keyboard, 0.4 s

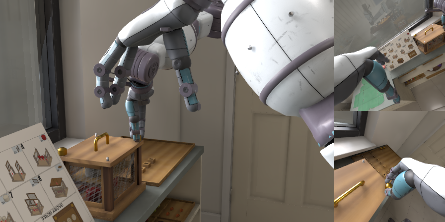R -92 355 1218, 0 100 -4, 2 4 100, 17, tips 20 38 153, 34 74 155, 9 77 154. L -27 133 665, 0 100 -1, 94 0 -33, 119, tips 21 14 152, 30 -130 154, 6 -130 154. Base. Camera 543, 0 23 97, 100 0 0

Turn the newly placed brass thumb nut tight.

R> a1 r2 e13 x1 thumb -3 -10 2 index 1 6 1 middle 0 3 1
